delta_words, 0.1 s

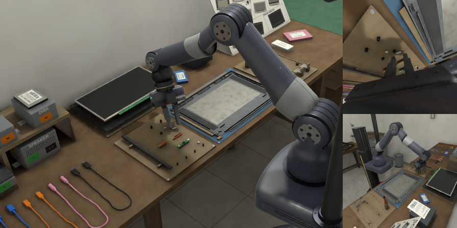R -61 981 1239, 17 91 -39, 92 0 39, 21. Camera 1816, -4 60 80, 100 7 0

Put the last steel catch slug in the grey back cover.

R down 1 tipaway 0
